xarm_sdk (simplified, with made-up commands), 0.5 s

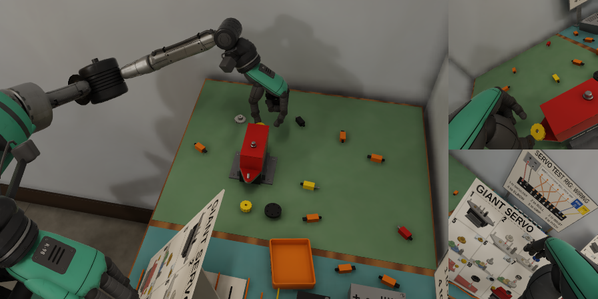R 486 -104 1053, 0 0 -100, 100 0 0, 96, tips 15 -12 123, 21 106 124, 4 106 125, -13 107 122, -28 104 102. L 635 475 871, 1 -21 -98, -100 -2 0, 17, tips 13 -23 125, 15 -67 126, 6 -44 75, -10 -40 66, -21 -39 60. Base. Camera 727 -358 1645, -16 67 -72, 98 22 -1
right.set_servo_cartesian([485.6, -103.8, 1053.3, -180.0, 0.0, 90.0])
right.set_gripper_position(850)
right.move_thumb(14.9, -12.0, 123.1)
right.move_index(21.1, 105.6, 124.2)
right.move_middle(3.9, 106.3, 125.3)
right.move_ring(-12.5, 106.7, 121.6)
right.move_little(-28.2, 104.3, 102.2)
left.set_servo_cartesian([635.3, 474.5, 870.8, -179.9, -12.2, -88.8])
left.set_gripper_position(152)
left.move_thumb(13.1, -23.3, 124.6)
left.move_index(15.0, -67.2, 125.6)
left.move_middle(6.5, -43.7, 74.7)
left.move_ring(-10.0, -40.3, 66.2)
left.move_little(-20.7, -39.0, 59.8)
base.move(0.0, 0.0, 0.0)

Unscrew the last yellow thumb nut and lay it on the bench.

right.set_servo_cartesian([486.1, -104.0, 1052.9, -180.0, 0.0, 90.0])
left.set_servo_cartesian([633.7, 450.0, 870.7, -179.7, -12.1, -88.8])
left.set_gripper_position(104)
left.move_thumb(18.4, -29.0, 124.3)
left.move_index(15.2, -67.3, 125.5)
left.move_middle(6.4, -43.7, 75.0)
left.move_ring(-10.0, -40.3, 66.6)
left.move_little(-20.4, -39.0, 59.7)
base.move(0.0, 0.1, 0.0)
